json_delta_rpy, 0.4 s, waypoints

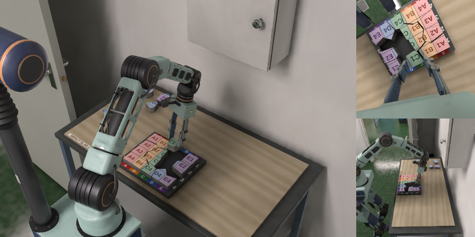R 537 131 925, -26 7 -96, 24 97 0, 50. Base. Camera -397 -698 2094, 57 50 -65, 64 -77 -3

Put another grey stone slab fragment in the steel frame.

{"arm": {"position": {"x": -0.3, "y": -2.8, "z": -14.0}, "rotation": {"roll": -0.1, "pitch": 0.0, "yaw": -0.9}, "grip": 0.32}, "base": {"forward": 0.0, "left": -0.5, "turn_left": 0.0}}
